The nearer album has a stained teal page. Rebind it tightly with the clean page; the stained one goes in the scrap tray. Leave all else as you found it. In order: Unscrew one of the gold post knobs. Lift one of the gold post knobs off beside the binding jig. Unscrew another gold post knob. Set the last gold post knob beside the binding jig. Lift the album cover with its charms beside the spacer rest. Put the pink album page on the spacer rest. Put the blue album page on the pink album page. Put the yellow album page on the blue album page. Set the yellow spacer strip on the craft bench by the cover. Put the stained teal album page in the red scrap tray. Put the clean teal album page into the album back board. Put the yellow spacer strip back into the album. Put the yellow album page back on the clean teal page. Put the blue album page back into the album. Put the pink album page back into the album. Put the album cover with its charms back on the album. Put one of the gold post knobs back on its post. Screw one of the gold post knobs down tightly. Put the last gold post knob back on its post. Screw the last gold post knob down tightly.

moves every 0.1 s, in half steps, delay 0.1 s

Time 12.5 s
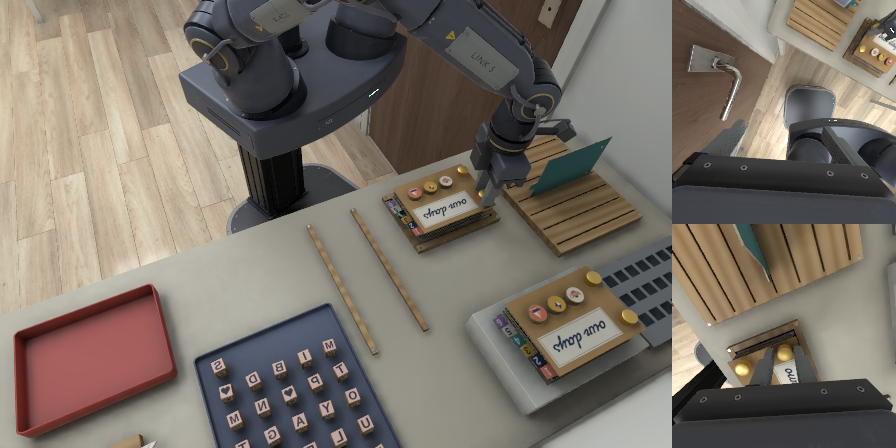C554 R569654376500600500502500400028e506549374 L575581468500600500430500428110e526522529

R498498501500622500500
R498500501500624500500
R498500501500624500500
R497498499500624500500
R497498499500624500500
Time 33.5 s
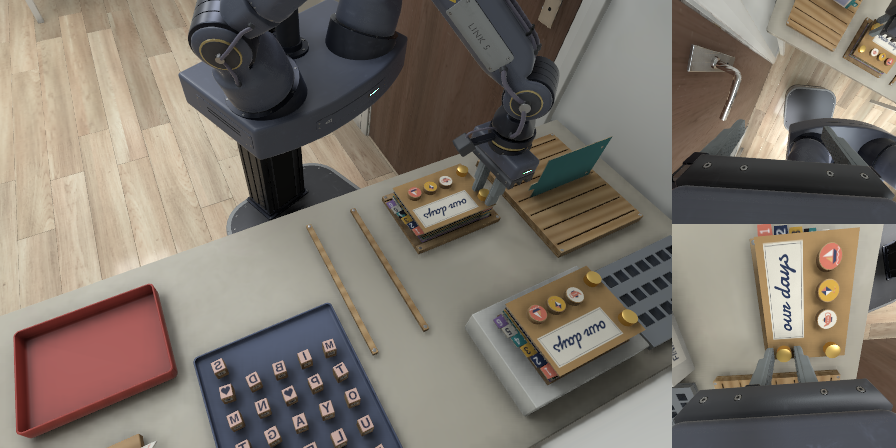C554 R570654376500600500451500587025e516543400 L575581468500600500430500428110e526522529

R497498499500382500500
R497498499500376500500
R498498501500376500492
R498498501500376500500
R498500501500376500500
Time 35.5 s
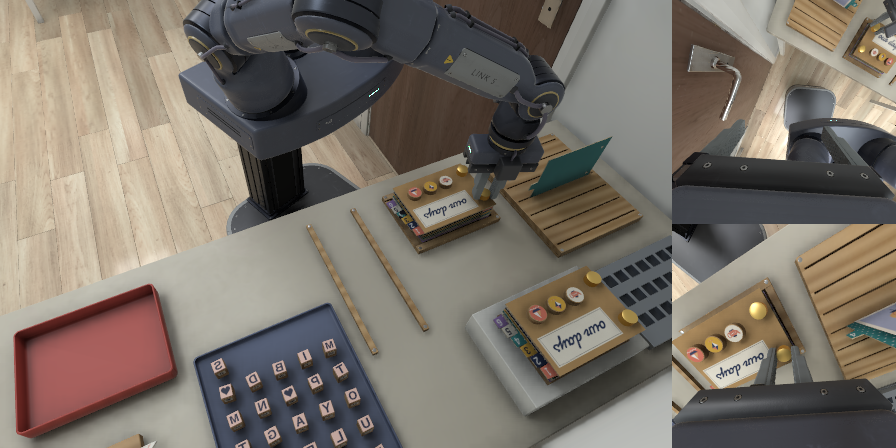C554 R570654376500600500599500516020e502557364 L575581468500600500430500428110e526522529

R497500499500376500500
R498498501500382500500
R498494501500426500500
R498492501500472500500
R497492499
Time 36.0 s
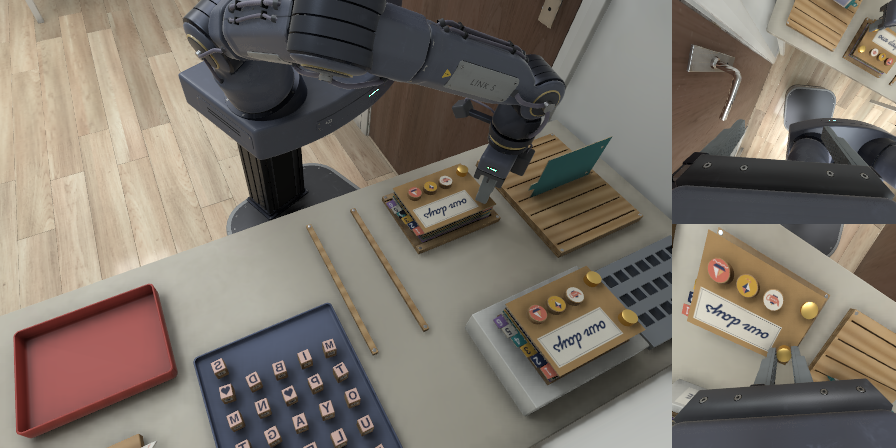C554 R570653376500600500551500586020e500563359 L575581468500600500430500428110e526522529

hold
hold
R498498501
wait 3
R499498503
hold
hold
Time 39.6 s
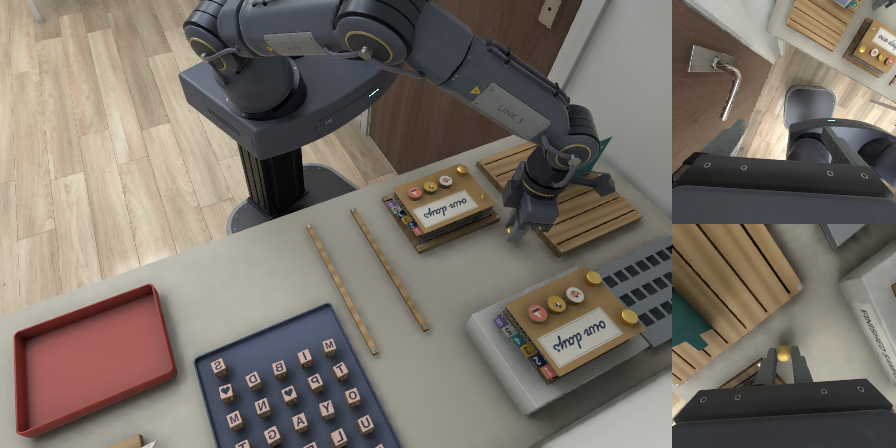C554 R582664361500600501488501401020e514565371 L575581468500600500430500428110e526522529

R498510501
hold
hold
R497498502500500500513
hold
hold
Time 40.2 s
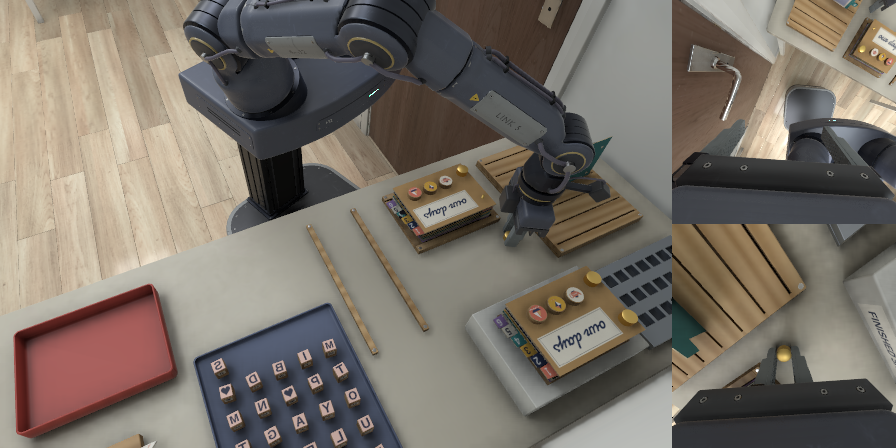C554 R582666361500600501488500401020e515567370 L575581468500600500430500428110e526522529

hold
hold
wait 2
R499496498
R499494498
R498490501
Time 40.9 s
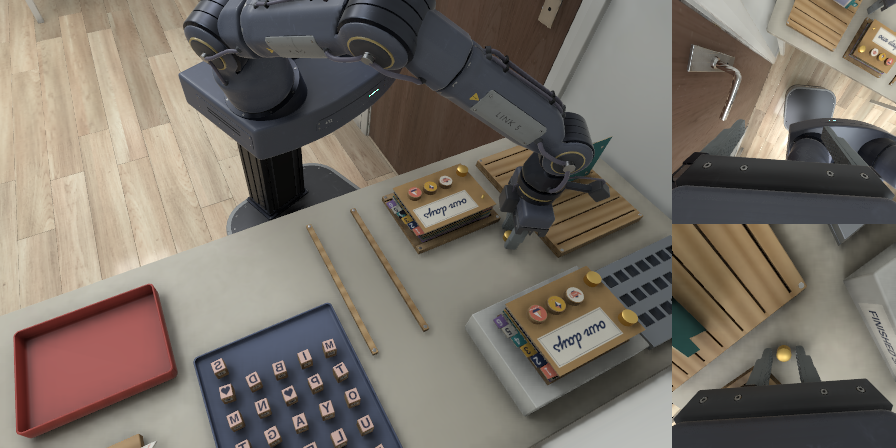C554 R582666361500600500488500401033e515566370 L575581468500600500430500428110e526522529

R498482501
R498462501
R498444501500502500500
R494438506500512500500
R491442512500528500500
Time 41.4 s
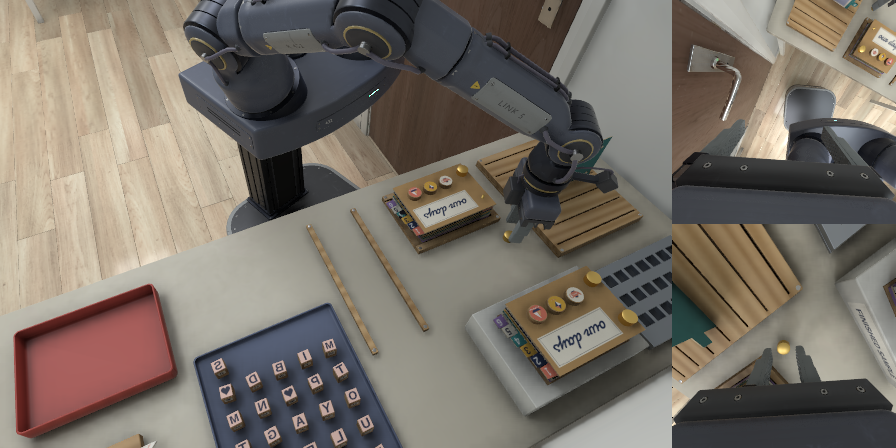C554 R582659361500600501488501401033e513563371 L575581468500600500430500428110e526522529

R483458523500556500500
R477476533500580500500e487460521
R474488540500596500500
R473494542500604500500
R471498543500606500500
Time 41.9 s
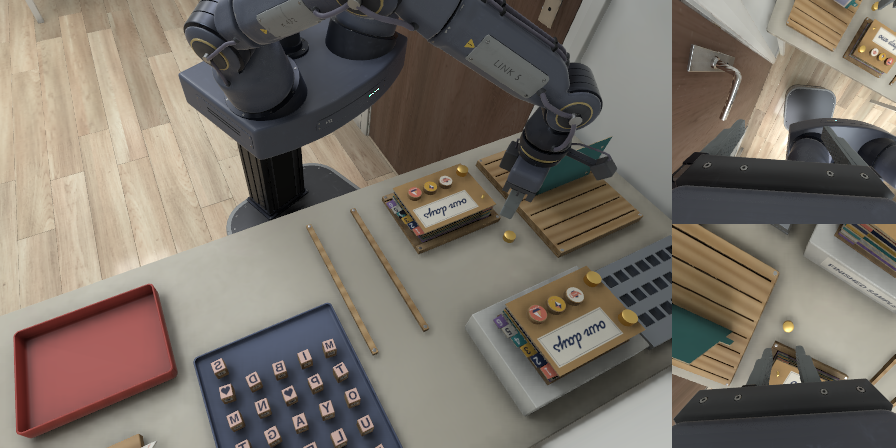C554 R578650368500600501439501421033e510552376 L575581468500600500430500428110e526522529

R471500543500608500500
R470498542500608500500
R471498543500608500500
R471498543500606500500
R470498542500604500500
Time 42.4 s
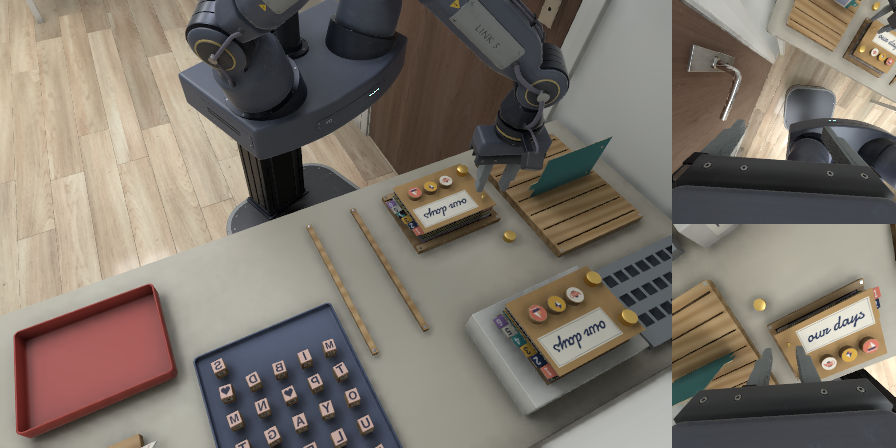C554 R571649379500600500400500504033e510542389 L575581468500600500430500428110e526522529

R469498543500606500500
R472500541500602500500
R475500537500592500500e499484548
R480502530500574500500e500490537
R486510519500550500500
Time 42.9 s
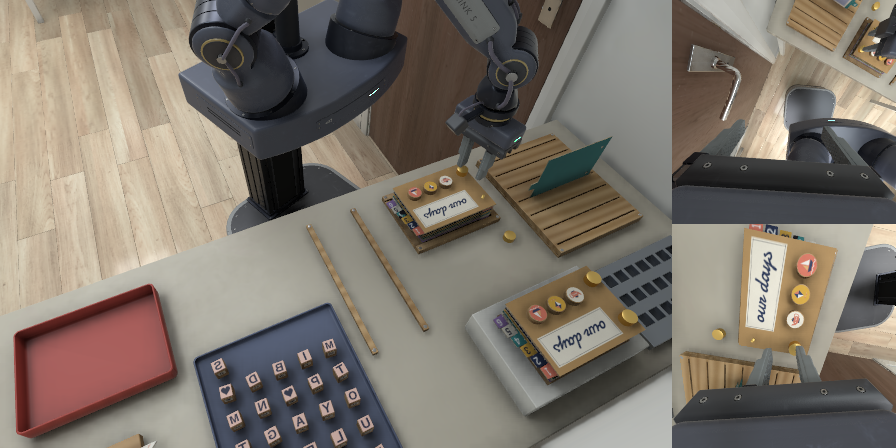C554 R564650389500600500440500580033e509536403 L575581468500600500430500428110e526522529

R491518512500528500500
R496522505
R497520502
R497510499500500500500
hold
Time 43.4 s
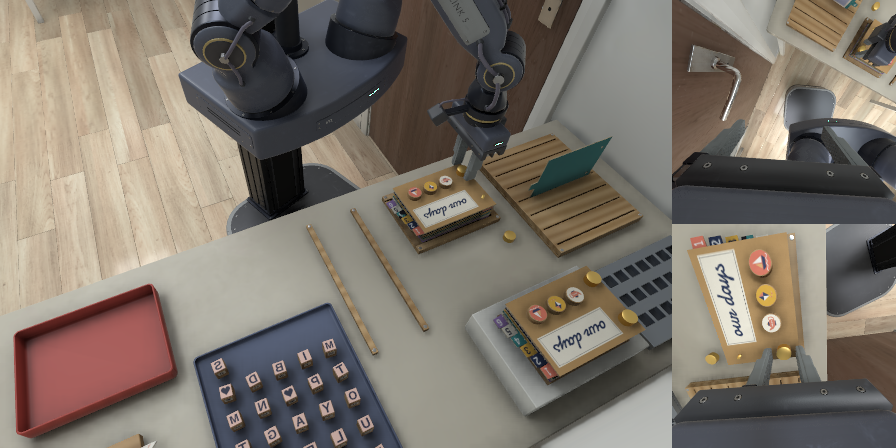C554 R563654392500600500462500592033e512537406 L576581468500600500430500428110e526522529

hold
hold
R497498499500500500467
hold
hold
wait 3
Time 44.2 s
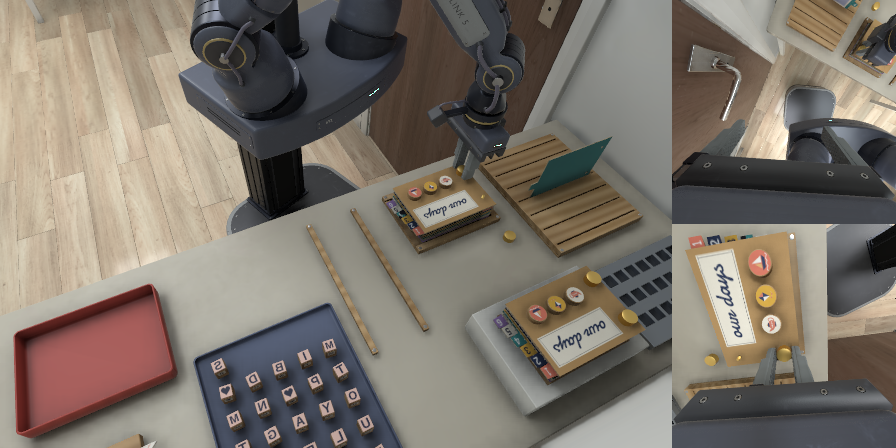C554 R562654392500600500462500593020e512537406 L575581468500600500430500428110e526522529

hold
hold
R498498501500482500500
R498498501500460500500
R498498501500424500500
R498498501500394500500
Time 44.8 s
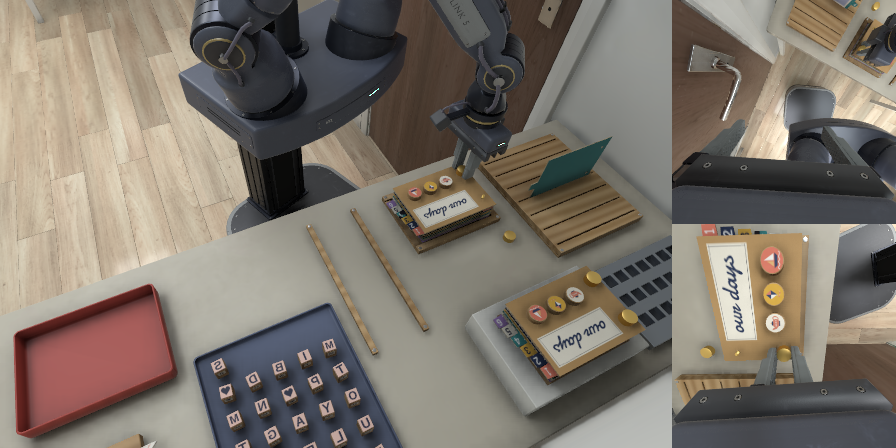C554 R562654392500600500446500584020e511537405 L575581468500600500430500428110e526522529

R497498499502376499500
R497498499502376499500
R497498499500376500500e486510446
R498498501500374500500
R498500501500376500500
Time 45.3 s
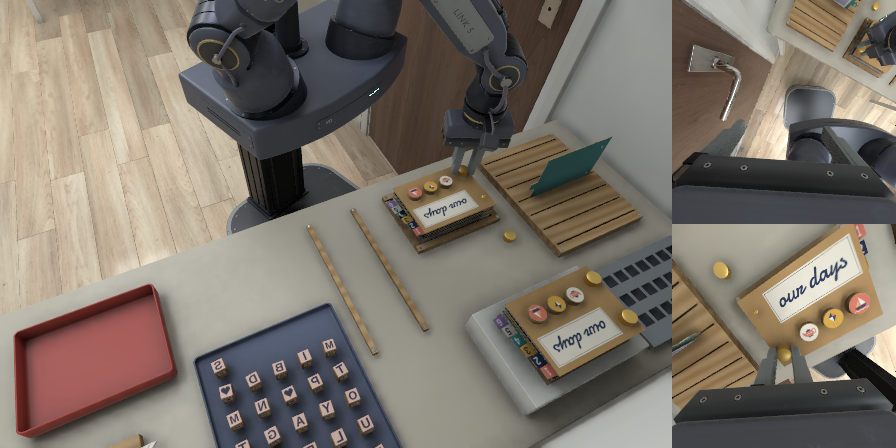C554 R562654392500600500400500491020e508539393 L575581468500600500430500428110e526522529

R498500501500378500500
R498500501500376500500
R498500501501374502500
R498500501501376502500
R498500501500376500500
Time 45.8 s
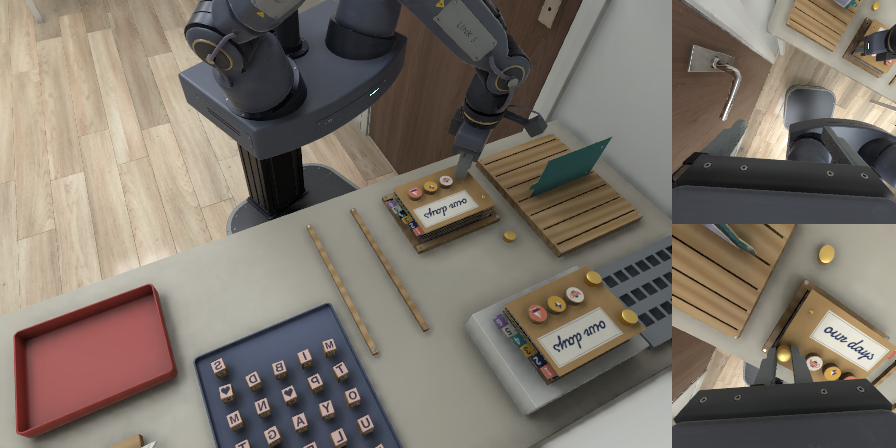C554 R562654392500600500462500407020e505542382 L575581468500600500430500428110e526522529

R497500502500374500500e489526456
R497500502500374500500
R497500499500376500500
R497500499501376502500
R498500501501374502500
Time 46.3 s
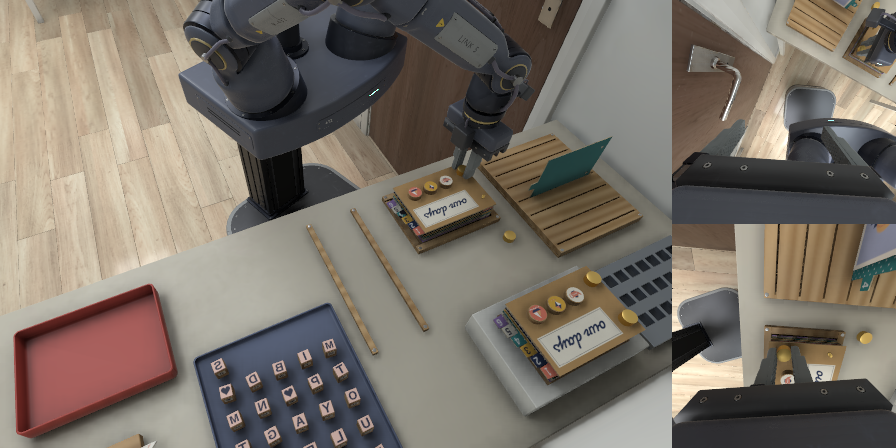C554 R562654392500600500566500425020e503548372 L575581468500600500430500428110e526522529

R498500501500376500500
R498500501500374500500
R498500501501374502500
R498500501501374502500e494534469
R498500501500376500500
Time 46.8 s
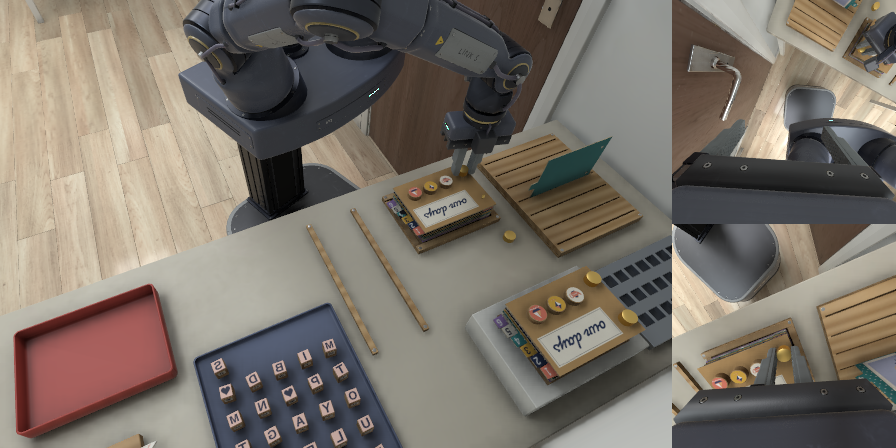C554 R562654392500600499597501525020e501555365 L575581468500600500430500428110e526522529

R498500501500376500500
R498500501500384500500
R497500499501422502500
hold
R497500499500494500500
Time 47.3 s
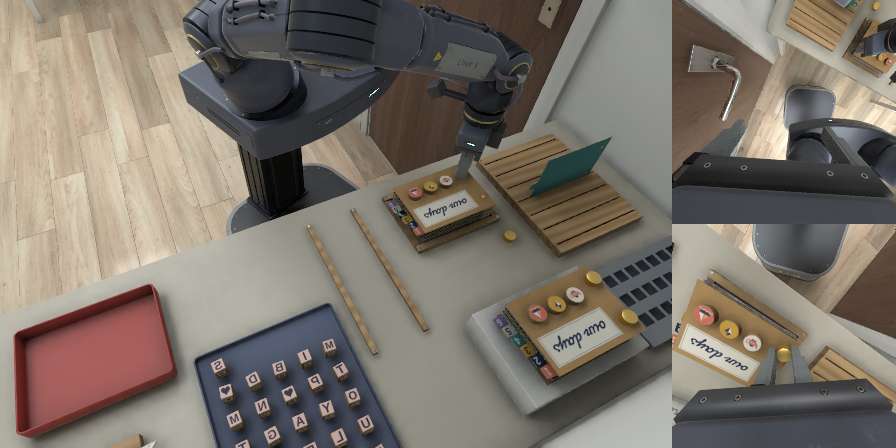C554 R562654392500600500542500591020e500561360 L575581468500600500430500428110e526522529

hold
hold
R497500499500504500510
R497500499500510500508
R497500499500520500500
R497500499500536500500
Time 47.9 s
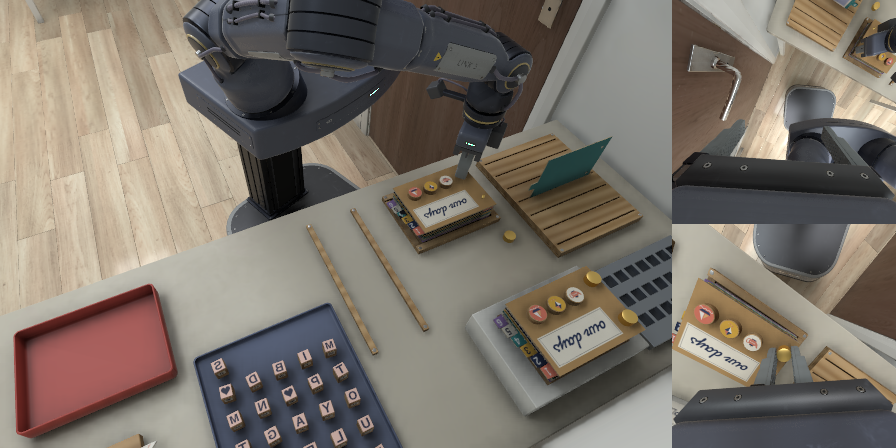C554 R562654392500600500544500590020e500561359 L575581468500600500430500428110e526522529

R497500502500570500500e502490508
R499498503500604500500
R498498501500620500500
R498498501499622498500
R499498503499626498500
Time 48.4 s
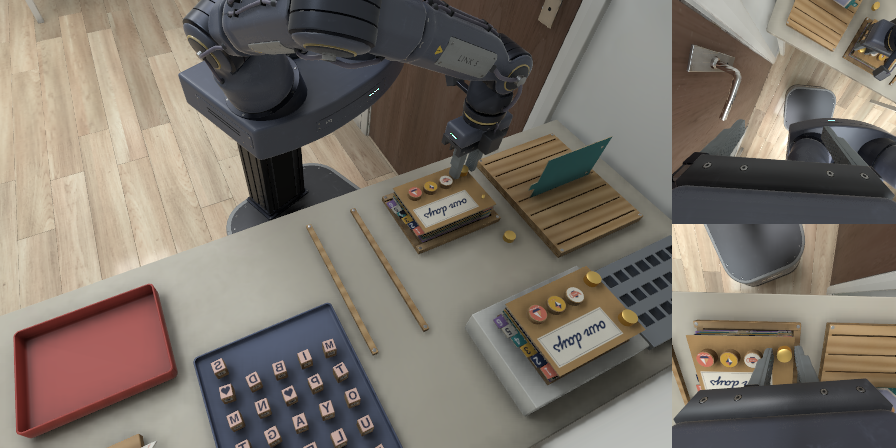C554 R562654392499600500590501543030e501557363 L575581468500600500430500428110e526522529

R498498501500626500500e506476524
R498498501500626500500
R497498499500624500500
R498498501500624500500
R498498501500626500500
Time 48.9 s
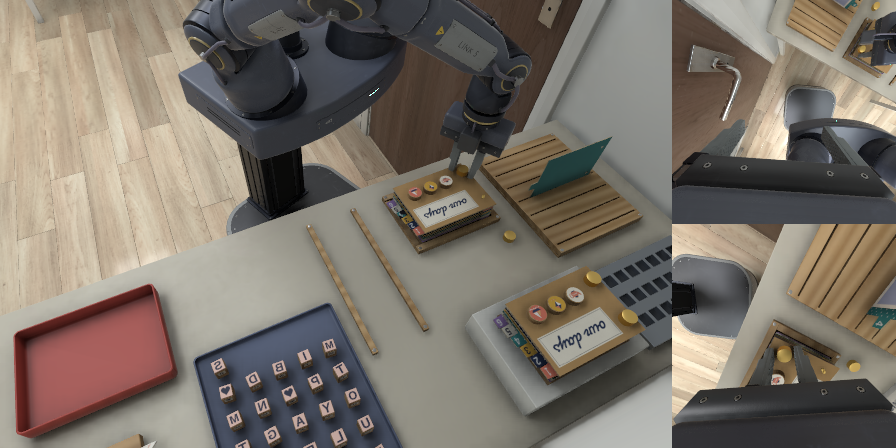C554 R562654392500600500572500430028e503549371 L575581468500600500430500428110e526522529

R498498501500626500500e509480532
R498498501500624500500
R497500499500626500500
R498498501500624500500
R498498501500626500500
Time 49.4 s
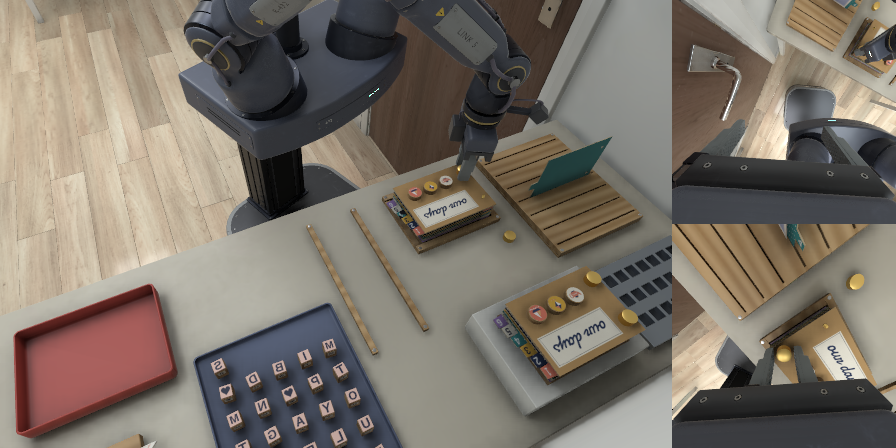C554 R562654392500600501481501402028e504544379 L575581468500600500430500428110e526522529

R498498501500624500500
R497500499500626500500
R497498499500626500500e511486540
R498498501500624500500
R498498501500626500500
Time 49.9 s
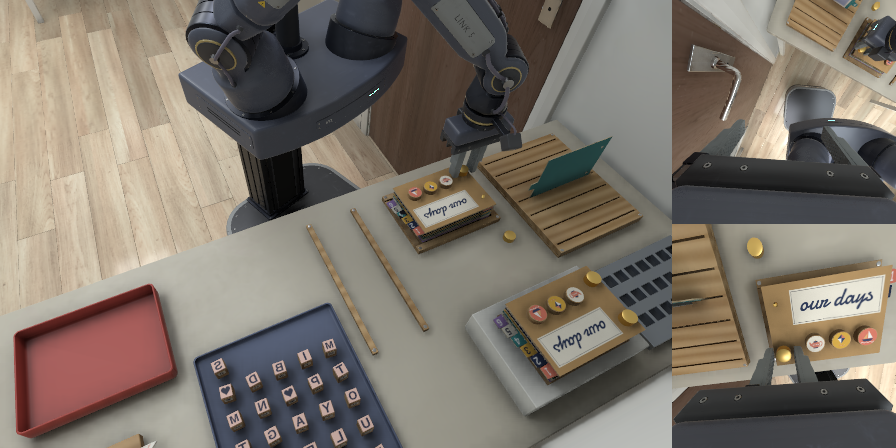C554 R562654392500600501404500473028e507540390 L575581468500600500430500428110e526522529

R498500501498624501500
R497500499498624501500
R498498501499624498500e512496546
R497498499499618498500
R497498499500576500500
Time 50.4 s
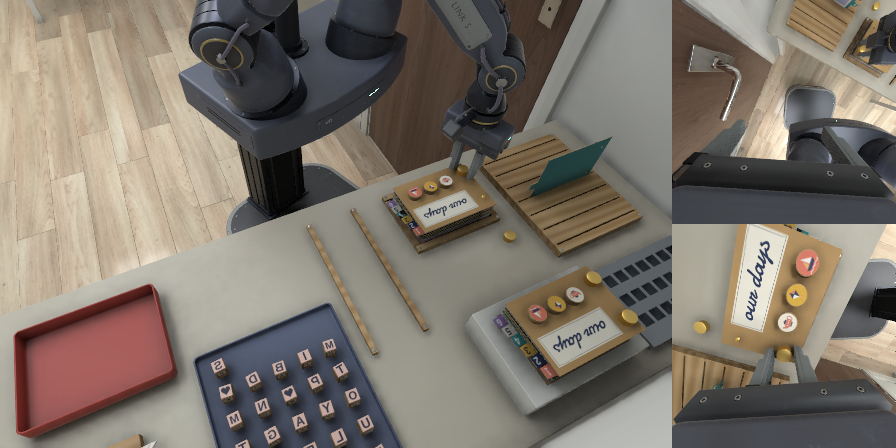C554 R562654392500600500433500574028e511537402 L575581468500600500430500428110e526522529

R498498501500530500500
hold
hold
R497500499500490500487
R497500499500474500500
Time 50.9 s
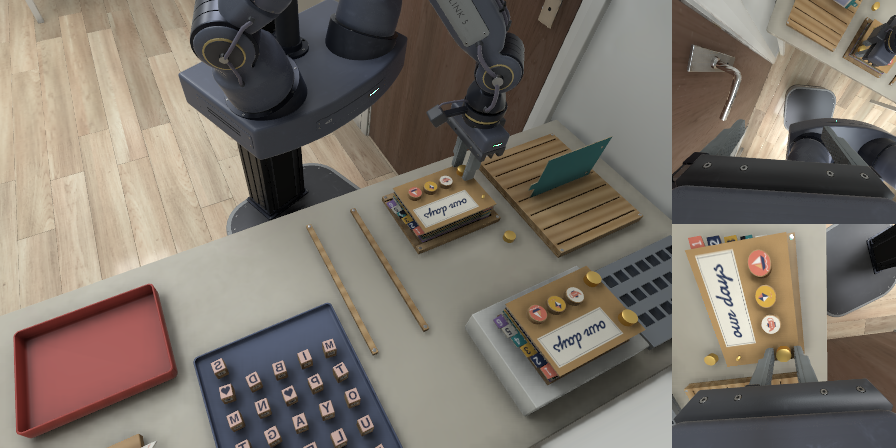C554 R562654392500600500462500592028e511537406 L575581468500600500430500428110e526522529

R497498499500436500500
R498498501500398500500
R497498499500376500500
R497500499500374500500
R498498501500374500500e485510444
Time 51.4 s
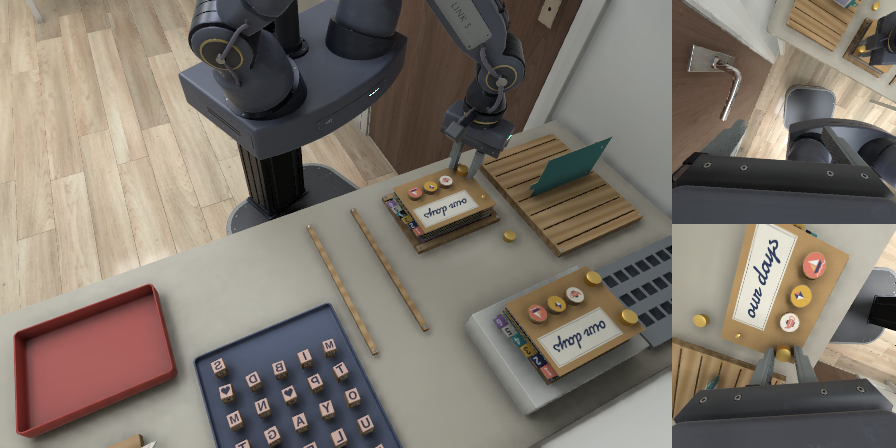C554 R562654392500600500414500551028e510538399 L575581468500600500430500428110e526522529

R498498501500372500500
R498498501500374500500
R498500501500372500492
R497500502501374502500
R497500502501374502500
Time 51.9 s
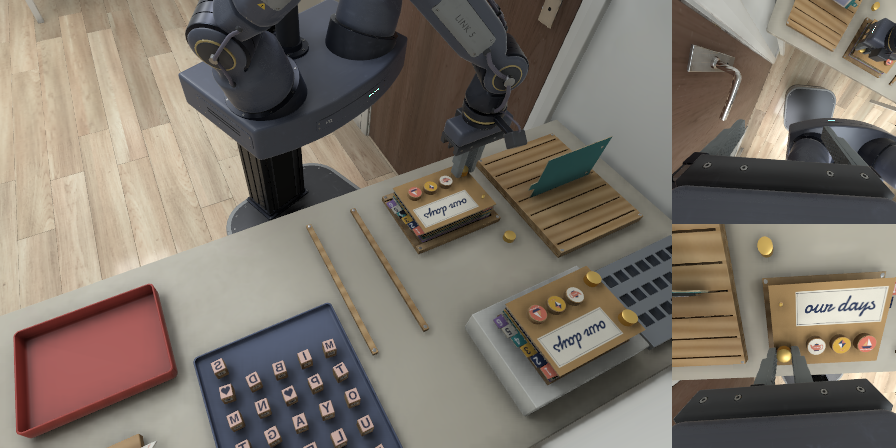C554 R562654392501600500417500445020e506541386 L575581468500600500430500428110e526522529

R497500502501374502500
R497500502501374502500
R497500502500376500500
R496500500500374500500e490528457
R496500500501374502500
